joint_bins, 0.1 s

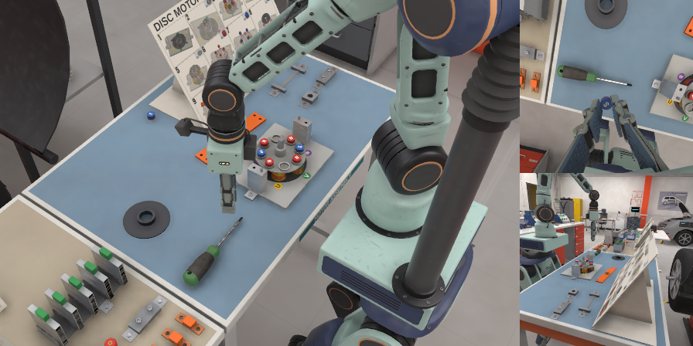R joints -48 3 -18 134 2 44 -2, 304 163 152, 0 1 -100, 51 -86 -1, 18. Torso joints 388. Base. Camera -149 731 1039, 37 -55 -75, -82 -57 1

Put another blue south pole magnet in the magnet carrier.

138 128 121 126 129 130 110 20 128 128 128 128
